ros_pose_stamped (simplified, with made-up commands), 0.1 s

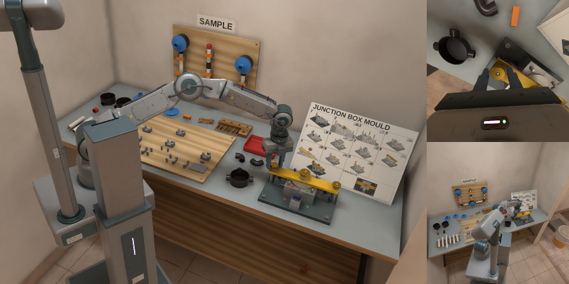R -252 -593 957, -1 1 -100, -37 -93 0, 40. Base. Camera -1020 278 1868, 65 -48 -58, -57 -82 4
pose: {position: {x: -0.2521, y: -0.5932, z: 0.9575}, orientation: {x: -0.982, y: 0.187, z: 0.006, w: 0.003}}
gripper: {position: 0.0404}
base: {forward: 0.0000, left: 0.0000, turn_left: 0.000}

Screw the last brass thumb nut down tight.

pose: {position: {x: -0.2522, y: -0.5933, z: 0.9573}, orientation: {x: -0.996, y: 0.092, z: 0.006, w: 0.002}}
